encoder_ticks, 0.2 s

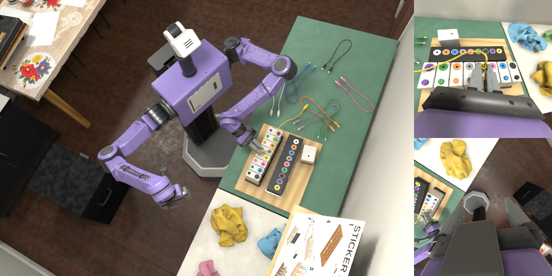R joints 154 67 52 91 -8 -147 101, 441 -420 1209, 1 0 -100, -36 -93 0, 94. L joints 108 14 65 124 -98 -114 -18, 464 13 978, 82 11 -56, 13 -99 0, 11. Torso joints 749. Base. Camera 852 -337 2490, -37 13 -92, 66 73 -17
3804,2805,2641,3083,1960,380,3197,94,3274,2202,2793,3460,932,755,1840,11,749,0,0,2048

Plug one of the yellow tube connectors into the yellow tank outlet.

3806,2806,2640,3083,1962,378,3197,94,3254,2222,2784,3424,876,799,1782,0,749,0,0,2048
